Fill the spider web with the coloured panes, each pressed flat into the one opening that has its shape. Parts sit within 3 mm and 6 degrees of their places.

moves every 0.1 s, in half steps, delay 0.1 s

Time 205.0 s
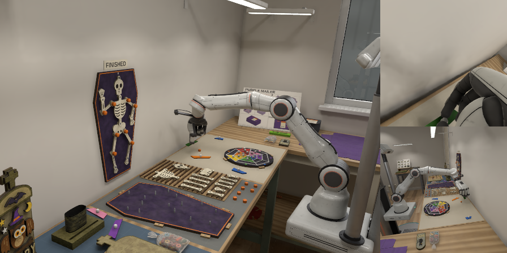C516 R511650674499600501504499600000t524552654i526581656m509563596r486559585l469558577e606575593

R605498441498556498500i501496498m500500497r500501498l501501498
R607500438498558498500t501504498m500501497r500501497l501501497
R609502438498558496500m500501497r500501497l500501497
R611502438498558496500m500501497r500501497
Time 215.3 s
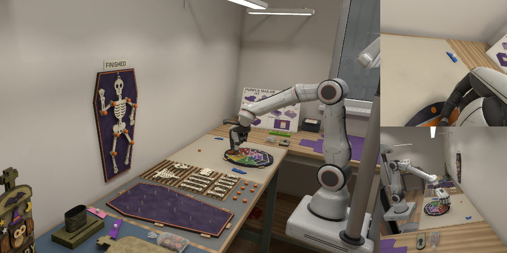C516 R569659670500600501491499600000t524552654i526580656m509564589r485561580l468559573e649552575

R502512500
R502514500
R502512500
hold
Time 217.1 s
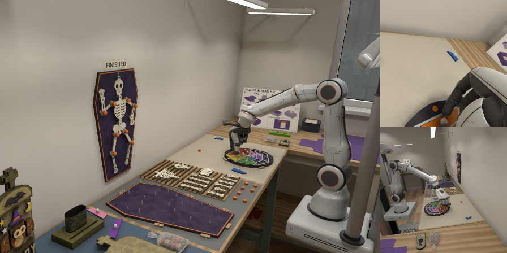C516 R569659670500600501491499600008t524545653i525587656m509564589r485561580l468559573e649552575

R498456526500492500500m500499512r501496506l502495506
R494464549500484500500m500500509r500498507l502498506
R489480577498472500500t500499500m500500503r500499506l501501504
R488492597498466500500m499500503r499501505l500501504
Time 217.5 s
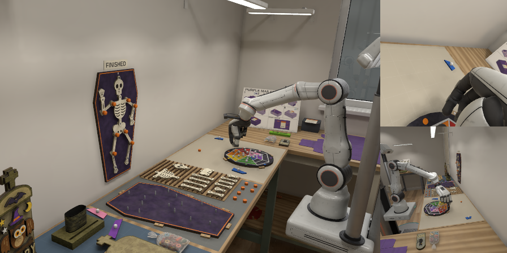C516 R568650676500600501485499599007t525546654i525587656m509562602r486557587l469555580e649552576

R489498607500464502500r500500503
R489498607502464502500m500501503r500500503
R489498601502464502500l501499501
R489498601502464502500
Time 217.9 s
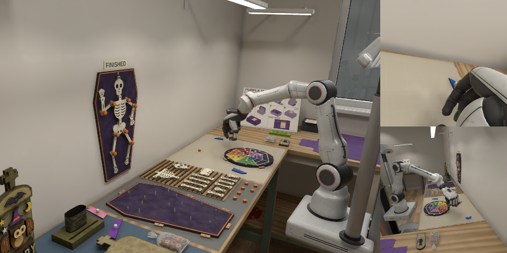C516 R564650697501600499459501591008t524546654i525588656m509561605r486557593l469556584e642556590

R489500605502464502500
R488504610500464504500t500500501
R489512605500464504500
R490520591502468504500
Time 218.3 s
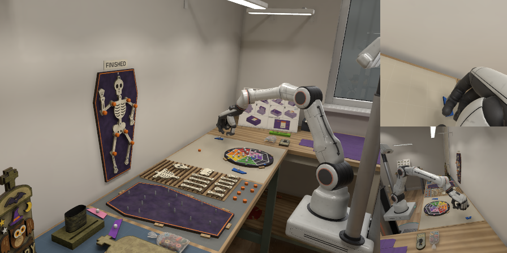C516 R561650720502600499436502577008t524545654i525587656m509562606r486557594l470555584e636567610

R491522579502474504500
R491518559502480502500
R495514539500486502500
R498506518
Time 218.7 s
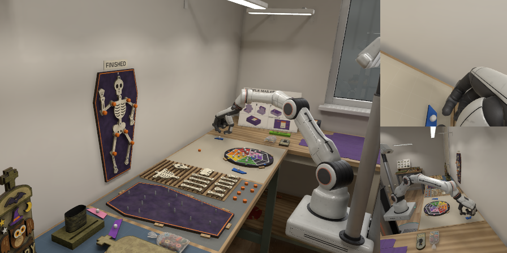C516 R559655737502600499421502562008t524545655i525587656m509562606r486557594l470555584e631584628

R501502506
R500498498502500502500
hold
hold
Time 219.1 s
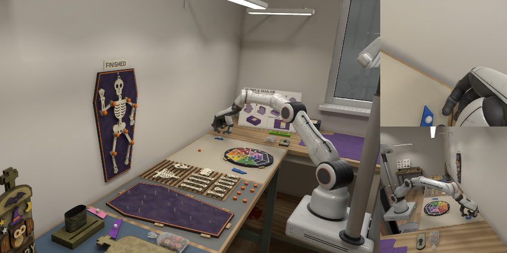C516 R558656740501600499420501559008t524545655i525587656m509562606r486557594l470555584e631588631

hold
hold
R500496498
R498496496
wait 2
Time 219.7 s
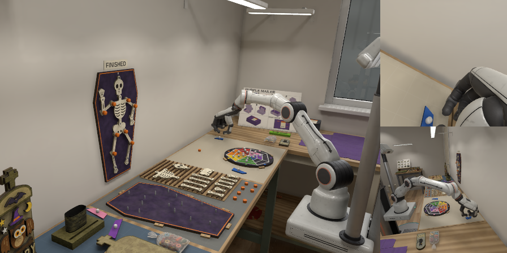C516 R558656740500600499420501559008t524545655i525587656m509562606r486557594l470555584e631588631

hold
R497504492
R493512487
R488516483
R488518483500498500500t500502500i500498500
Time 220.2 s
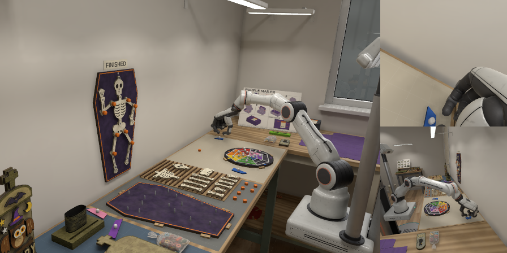C516 R557657739500600499420501559008t524545655i525587656m509562606r486557594l470555584e631587630

R493520487t500502499i500498499m500500499r500500499l500500499
R497518492t500502500i500498500m499500500r499500500l501500500
R500512496t500501500
R500506498t500503499i500497499m500500497r500501498l500500498
